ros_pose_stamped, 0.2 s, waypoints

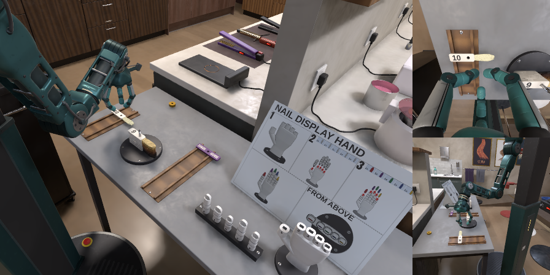R 84 429 102, 0 1 -100, 47 -88 -1, 26, tips 0 -14 152, 12 7 152, -32 18 152. Base. Camera 495 -368 701, -8 75 -66, 98 17 8
pose: {position: {x: 0.0839, y: 0.4289, z: 0.1020}, orientation: {x: -0.970, y: -0.244, z: 0.001, w: 0.004}}
gripper: {position: 0.0263}
thumb: {thumb_x: 0.0000, thumb_y: -0.0138, thumb_z: 0.1523}
index: {index_x: 0.0118, index_y: 0.0068, index_z: 0.1524}
middle: {middle_x: -0.0319, middle_y: 0.0184, middle_z: 0.1523}
base: {forward: 0.0000, left: 0.0000, turn_left: 0.000}

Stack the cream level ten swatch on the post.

pose: {position: {x: 0.0591, y: 0.4663, z: 0.1008}, orientation: {x: -0.970, y: -0.244, z: 0.001, w: 0.004}}
gripper: {position: 0.0266}
thumb: {thumb_x: 0.0000, thumb_y: -0.0140, thumb_z: 0.1517}
index: {index_x: 0.0117, index_y: 0.0063, index_z: 0.1522}
middle: {middle_x: -0.0319, middle_y: 0.0184, middle_z: 0.1522}
